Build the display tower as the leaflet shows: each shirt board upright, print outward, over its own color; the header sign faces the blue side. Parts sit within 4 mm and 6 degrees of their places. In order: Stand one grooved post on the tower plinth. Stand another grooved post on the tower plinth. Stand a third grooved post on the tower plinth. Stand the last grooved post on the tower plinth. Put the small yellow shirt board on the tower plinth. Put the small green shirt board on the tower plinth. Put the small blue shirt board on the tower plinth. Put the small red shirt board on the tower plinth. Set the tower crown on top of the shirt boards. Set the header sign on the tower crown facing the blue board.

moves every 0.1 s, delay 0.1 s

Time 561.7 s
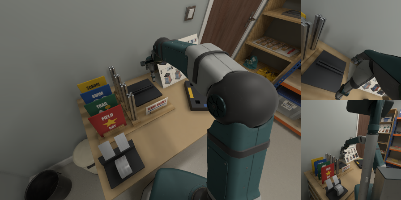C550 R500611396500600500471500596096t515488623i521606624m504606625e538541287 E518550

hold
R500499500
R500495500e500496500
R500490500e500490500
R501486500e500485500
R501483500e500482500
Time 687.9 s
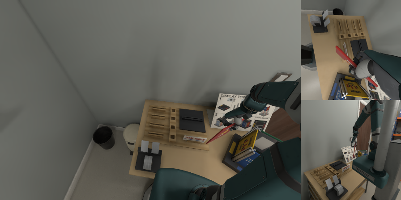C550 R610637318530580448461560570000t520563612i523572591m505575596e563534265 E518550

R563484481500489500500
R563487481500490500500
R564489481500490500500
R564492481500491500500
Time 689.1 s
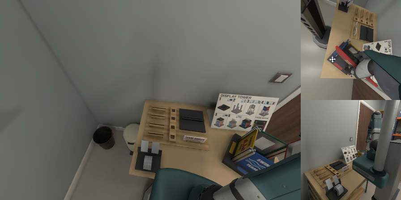C550 R687629295545580460440560553000t520563612i523572591m505575596e604554270 E518550

R519502494
R509501498
hold
R500500500
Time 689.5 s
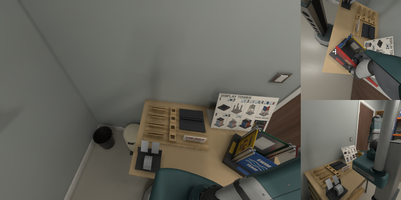C550 R694630293546580461439560552000t520563612i523572591m505575596e608558270 E518550

hold
hold
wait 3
R496503502500498500500
R493506503500497500500
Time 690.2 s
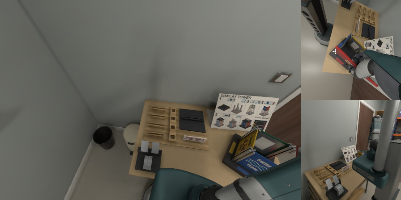C550 R693630293546580462439560551000t520563612i523572591m505575596e607557270 E518550

R494507503500497500500
R496508502
R499509501
R500509500
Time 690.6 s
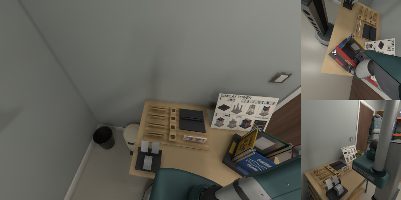C550 R692634294547580463437560550000t520563612i523572591m505575596e606556270 E518550

R500508500
R499509500
hold
Rt506508494
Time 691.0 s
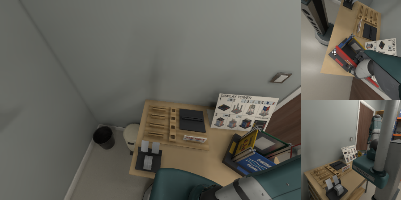C549 R692635294547580463437560550000t520563612i523571590m505575595e607557271 E518550

Rt506506495
hold
hold
Rt503506496
R502502499
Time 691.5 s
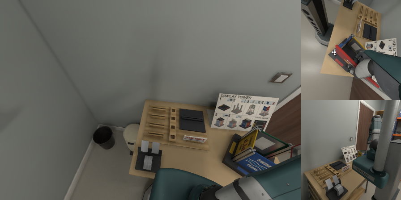C550 R692636294547580463437560549000t524563612i523571590m505575595e607557271 E518550

R502498499
R503491500
R503485501
R503485501t505506495
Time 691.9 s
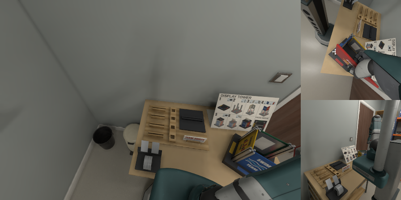C550 R692632294547580463437560549000t524562612i523572590m505575597e606557270 E518550

R504491501
R503496501
Rt504506495
hold
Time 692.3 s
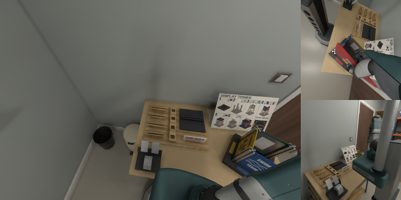C550 R693630294547580463437560549000t528562612i523572590m505574597e607557271 E518550

hold
hold
hold
hold
R500501503500497500500
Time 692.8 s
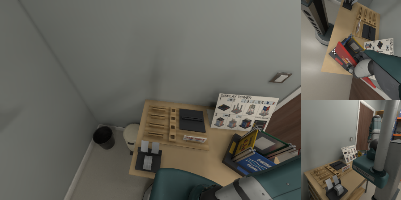C550 R693630294547580463437560549000t529562612i523572590m505574597e607557271 E518550

R501502507500495500500
R501503510500493500500
R501505511500492500500
R500506507500494500500
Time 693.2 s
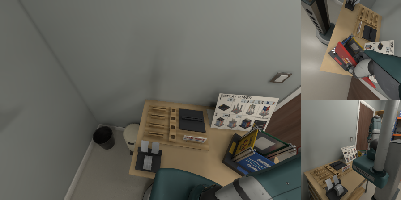C550 R694631297550580467434560544000t529562612i523572590m505574597e607558272 E518550

R500507502
R500508500
R500509499
R499508500
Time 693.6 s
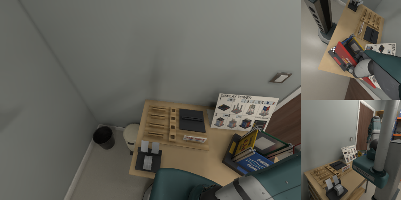C550 R694634299551580469432560542000t529562612i523572590m505574597e608559273 E518550

R499508500
R500507500
R500507499
hold
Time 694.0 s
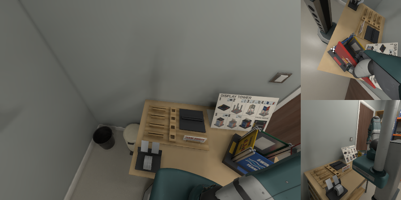C550 R694637299551580468432560542000t529562612i523572590m505574597e608559273 E518550

hold
hold
R499504499
R498510497
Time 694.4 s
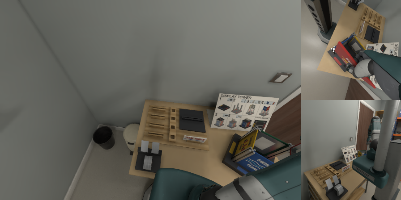C550 R694639298551580468432560542000t529562612i523572590m505574597e608559273 E518550

R498515496
R497519495
R498524496500501500500
R498529498
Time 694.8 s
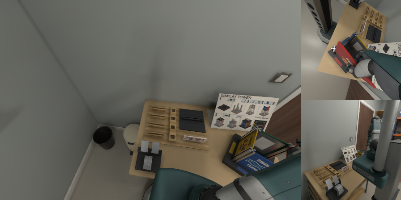C550 R693647297551580468432560542000t529562612i523572590m505574597e609560272 E518550

R499533499500502500500
R499535499500503500500
R500536499500503500500
R500536500500503500500
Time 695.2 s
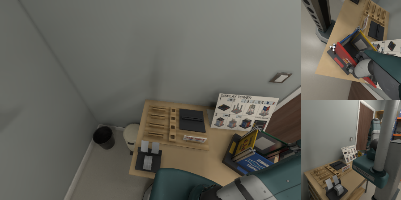C550 R693661296550580466434560545000t529562612i523572590m505574597e613565274 E518550

R500536500500503500500
R499536500500503500500
R499534499500503500500
R500531499500502500500
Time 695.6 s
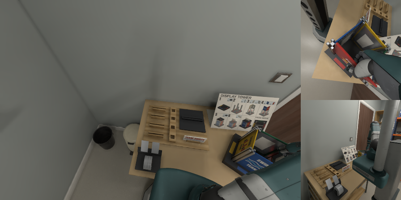C550 R692676296548580464436560548000t529562612i523572590m505574596e617572275 E518550

R500524500500502500500
R499517500
R499511500t502507495i500499501
R499509500
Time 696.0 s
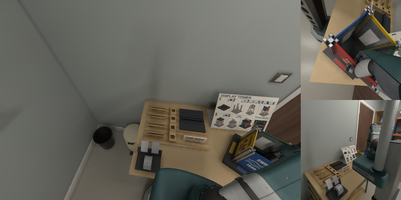C550 R692685296548580463437560549000t529562612i523572591m505575596e620576276 E518550

R500505500
hold
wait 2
Rt498485508
Rt500485508
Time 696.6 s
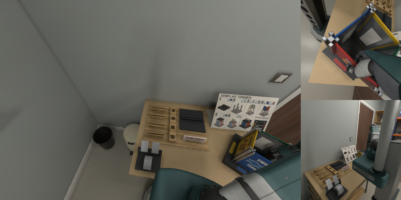C550 R692686296548580463437560549000t529562612i523572591m505575596e620577276 E518550

Rt500485508
Rt496485507i500501499
Rt492491504
Rt492494502
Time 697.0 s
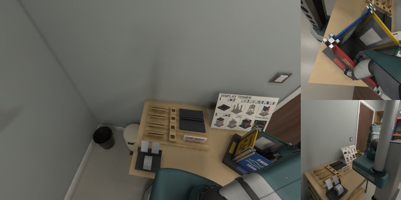C550 R692686296548580463437560549014t527543623i523571591m505574597e620577276 E518550

Rt493495501
Rt496495501
Rt497494501
Rt498496500
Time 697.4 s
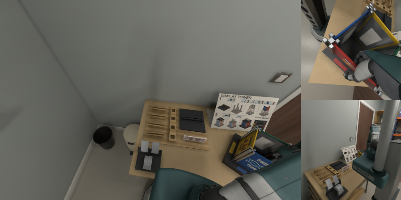C550 R692686296548580463437560549021t519537624i523572590m505574597e620577276 E518550

hold
Rt499500500
R500499500t498502499
R499494501
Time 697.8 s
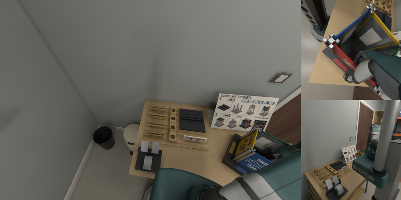C550 R692686296548580463437560549024t516534624i523572590m505574597e620577276 E518550

R498487501
R498474501t500501499
R498462501500501500500
R495451503501506498500t500501500
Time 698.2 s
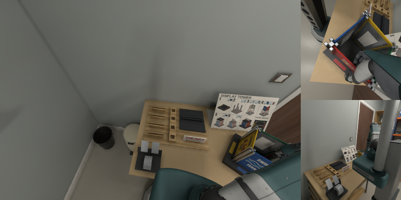C550 R692676296548580463437560549021t516536623i523572590m505574597e617571276 E518550

R489449504503512495500t500501500
R482460507505521492500
R476475510508527490500
R474486511510530489500t500498500
